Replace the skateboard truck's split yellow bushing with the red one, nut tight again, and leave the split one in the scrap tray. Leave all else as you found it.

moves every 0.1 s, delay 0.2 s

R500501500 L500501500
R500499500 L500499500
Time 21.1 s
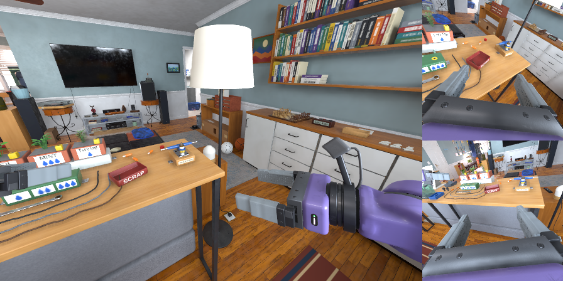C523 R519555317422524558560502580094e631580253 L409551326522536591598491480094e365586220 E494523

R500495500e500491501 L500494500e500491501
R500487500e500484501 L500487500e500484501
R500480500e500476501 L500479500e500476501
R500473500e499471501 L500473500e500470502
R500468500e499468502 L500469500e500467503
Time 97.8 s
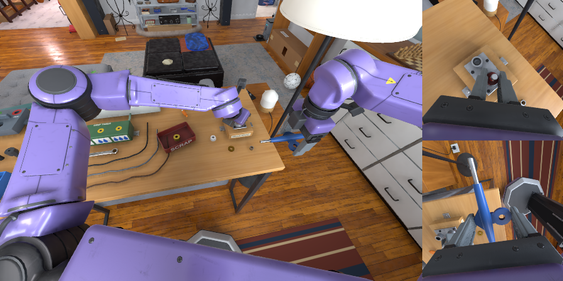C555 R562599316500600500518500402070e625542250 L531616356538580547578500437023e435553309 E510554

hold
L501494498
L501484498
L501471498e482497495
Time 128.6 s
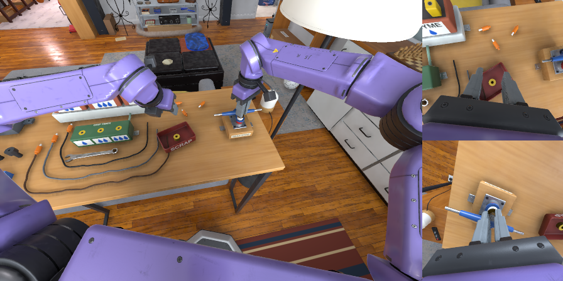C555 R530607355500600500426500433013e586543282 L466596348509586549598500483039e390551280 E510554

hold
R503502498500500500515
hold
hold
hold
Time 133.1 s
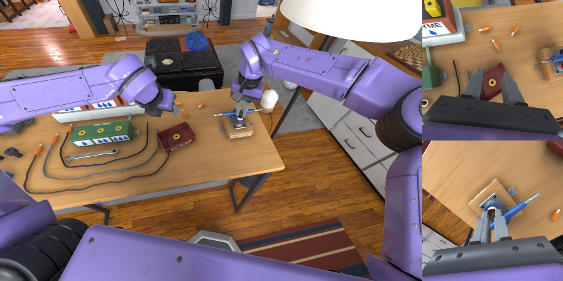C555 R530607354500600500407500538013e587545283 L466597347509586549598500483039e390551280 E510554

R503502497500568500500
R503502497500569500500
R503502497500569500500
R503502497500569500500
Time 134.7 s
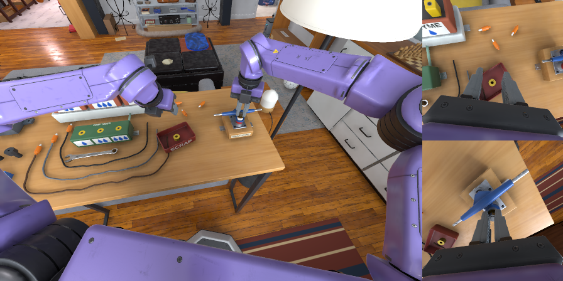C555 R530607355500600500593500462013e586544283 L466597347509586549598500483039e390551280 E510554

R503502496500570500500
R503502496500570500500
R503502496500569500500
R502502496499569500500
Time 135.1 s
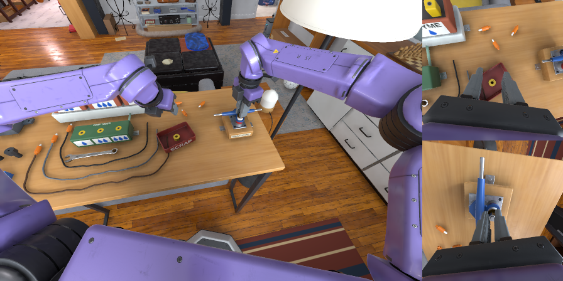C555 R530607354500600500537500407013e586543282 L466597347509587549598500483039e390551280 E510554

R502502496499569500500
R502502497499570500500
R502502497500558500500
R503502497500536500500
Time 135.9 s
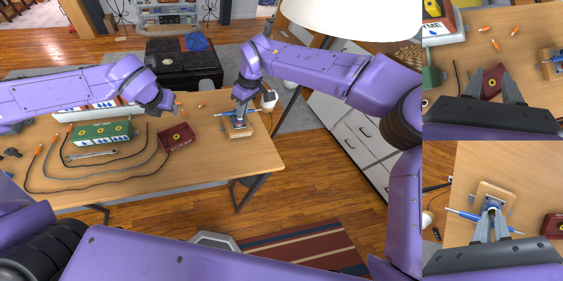C555 R530607354500600500426500433013e586543282 L466597347509586549598500483039e390551280 E510554

hold
hold
R502502497
hold
R501502498
hold
hold
hold
R502502498
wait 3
R502502498500500500515
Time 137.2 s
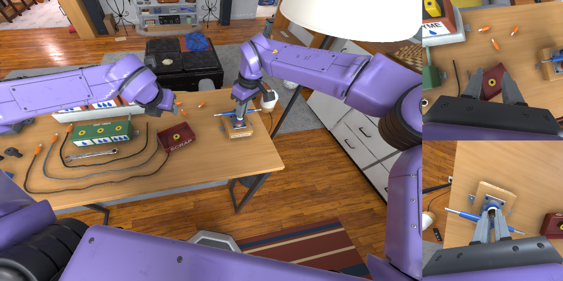C555 R530607355500600500426500433013e585543283 L466597348509586549598500483039e390551280 E510554

hold
hold
R504502497
R505502496500499500500
R504501496500482500500
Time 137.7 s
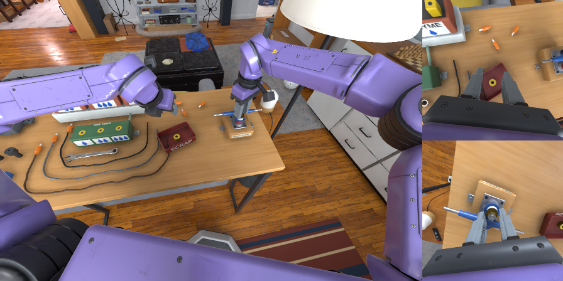C555 R530608355500600500426500433028e586543282 L466597347509587549598500483039e390551280 E510554

R503501497500460500500
R502501498500442499500
R503502498500434499500
R503502497500432500500
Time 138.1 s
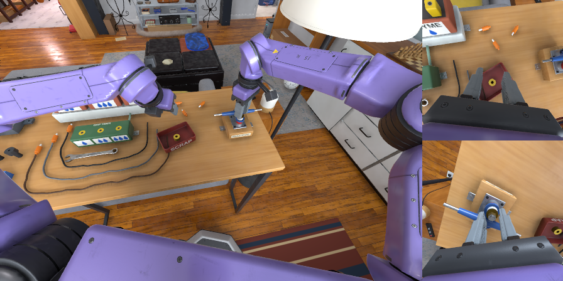C555 R530607354500600500438500421028e586543283 L466597347509586549598500483039e390551280 E510554

R504502497500431500500
R504502497500431500500
R504502497500431500500
R503502497500431500500
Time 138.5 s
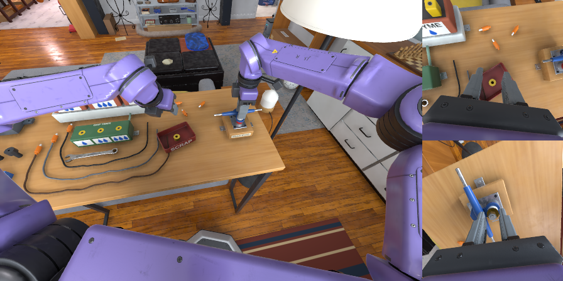C555 R530607354500600500511500401028e586544283 L466597347509586549598500483039e390551280 E510554

R503502497500431500500
R503502497500430500500
R504502497500430500500
R504502497500431500500
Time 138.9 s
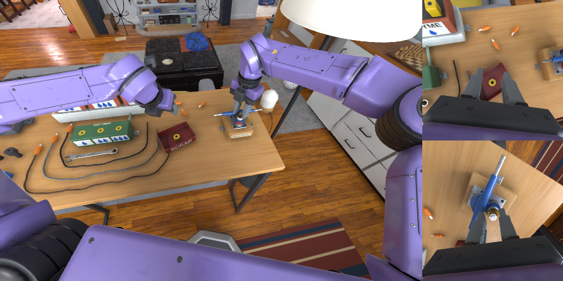C555 R530607354500600499579500439028e586544283 L466597347509586549598500483039e390551280 E510554

R503502497500431500500
R503502497500431500500
R503501497500431500500
R503501497500431500500
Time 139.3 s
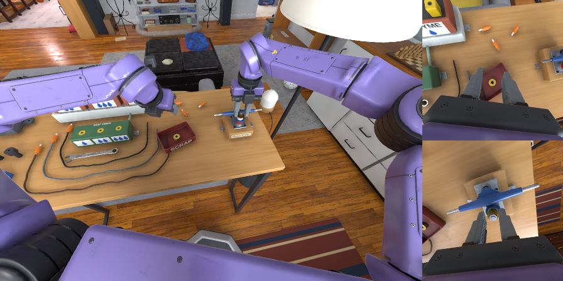C555 R530608355500600499599500515028e586545283 L466597347509586549598500483039e390551280 E510554

R503502497500430500500
R503502497500430500500
R504502497500430500500
R504502496500431500500
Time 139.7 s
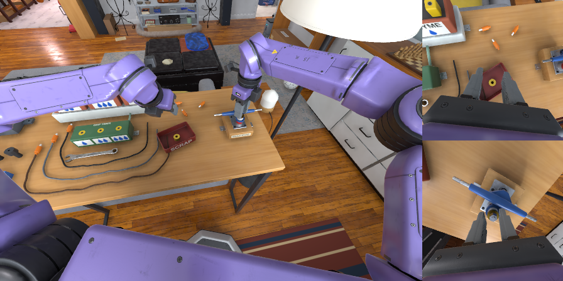C555 R529607355500600500558500582028e586545283 L466597347509586549598500483039e390551280 E510554

R503502496500431500500
R503502496500431500500
R503502497500430500500
R503502497500430500500
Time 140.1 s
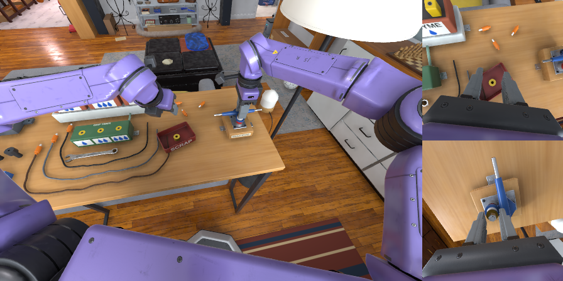C555 R530607355500600500481500598028e587545283 L466597347509586549598500483039e390551280 E510554

R503502497500432500500
R503502496500449500500
R503502496500471499500
hold
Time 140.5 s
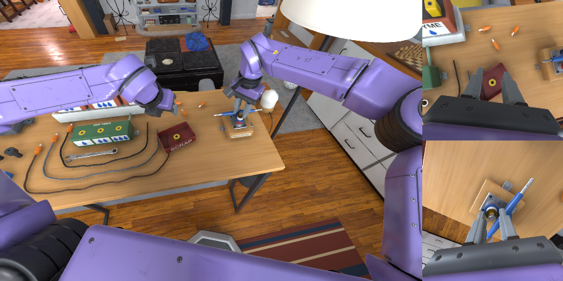C555 R530607355500600500416500554028e587546283 L466597347509586549598500483039e390551280 E510554

R503502496
hold
R503502497499500500472
R504502497
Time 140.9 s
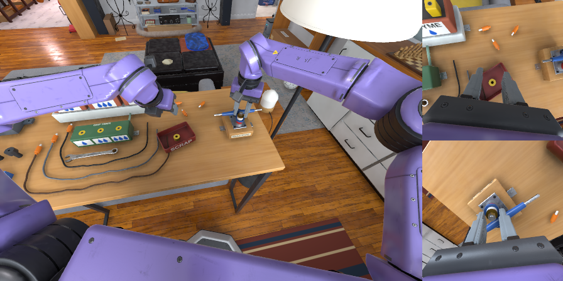C555 R530607354500600500405500531028e587546283 L466597347509586549598500483039e390551280 E510554

hold
R502502497500500500500
R502502497500502500500
R502502497500518500500
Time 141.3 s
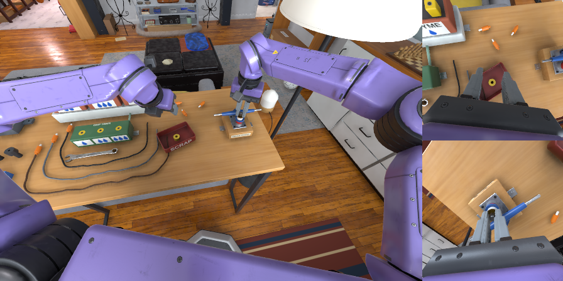C555 R530607354500600500405500531013e587546283 L466597347509586549598500483039e390551280 E510554

R502502497500540500500
R502503497500558500500e468505510
R502503497500566500500
R502503497500569500500
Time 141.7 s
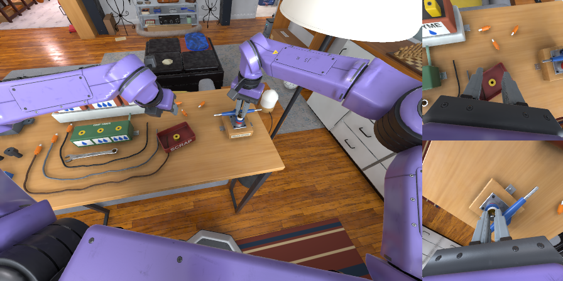C555 R530607354500600500416500554013e587546283 L466597347509586549598500483039e390551280 E510554

R503503497500569500500
R503503497500569500500
R503503497500569500500
R503503497500570500500
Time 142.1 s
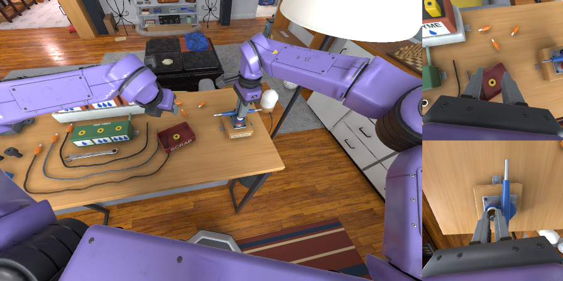C555 R530607354500600500480500598013e587545283 L466597347509586549598500483039e390551280 E510554

R503503496500570500500
R503503496500570500500
R502503496500570500500
R502503496499569500500
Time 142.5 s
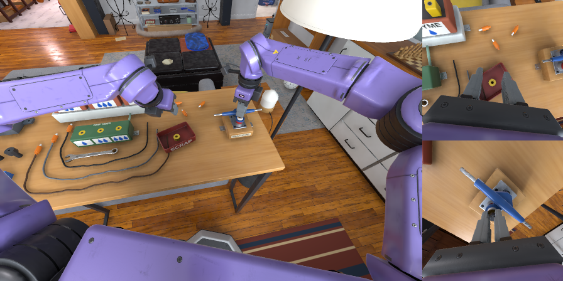C555 R530607355500600500556500583013e587545283 L466597347509587549598500483039e390551280 E510554

R502503496499569500500
R502503496499569500500
R502503496499570500500
R502503496499570500500
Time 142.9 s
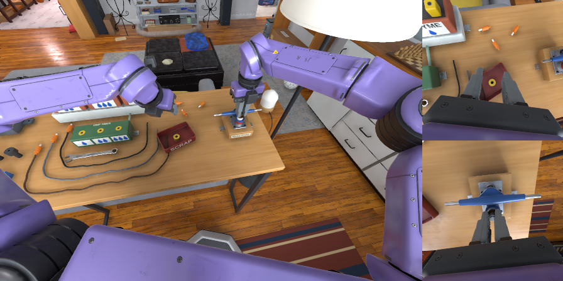C555 R530607355500600500599500517013e587545283 L466597347509586549598500483039e390551280 E510554

R502503496500570500500e468505510
R502503496500569500500
R502503496499569500500
R502503496499569500500
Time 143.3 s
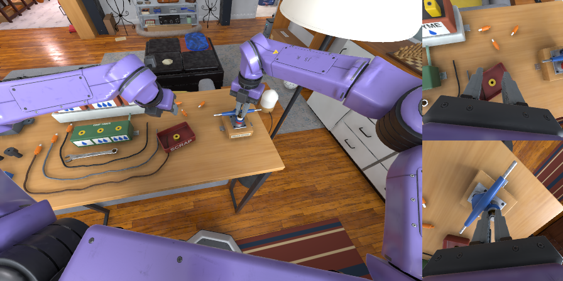C555 R530607355500600500580500440013e587545283 L466597347509586549598500483039e390551280 E510554

R501503496499570500500
R501503496499569500500
R501503496499569500500
R501503496499569500500
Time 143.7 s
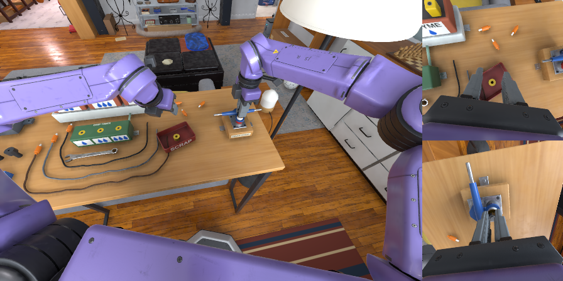C555 R530607355500600500512500401013e586544283 L466596348509586549598500483039e390551280 E510554

R501503497500568500500
R501503497500551500500
R501502497500530500500
hold
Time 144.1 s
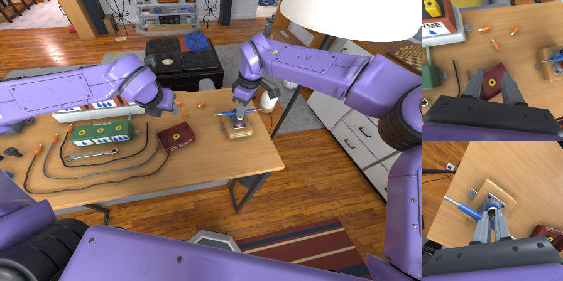C555 R530607355500600500438500421013e586544283 L466596348509586549598500483039e390551280 E510554

hold
hold
hold
R502502497500500500500
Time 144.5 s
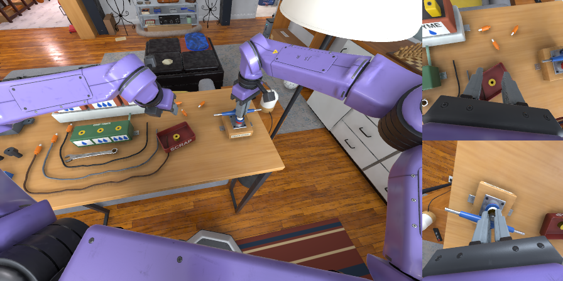C555 R530607354500600500425500433013e586543283 L466596348509586549598500483039e390551280 E510554

hold
hold
hold
R502502497500500500515
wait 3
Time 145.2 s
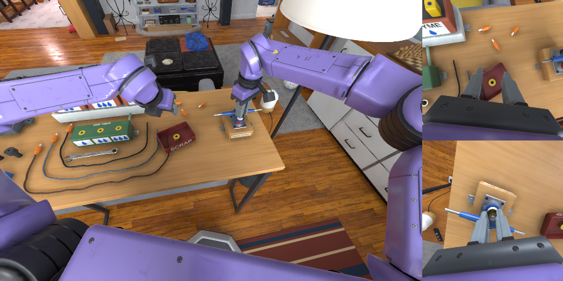C555 R530607354500600500425500434029e586543282 L466596347509586549598500483039e390551280 E510554

R504501497500494500500
R504502497500474500500
R503502497500453500500
R503503497500438500500
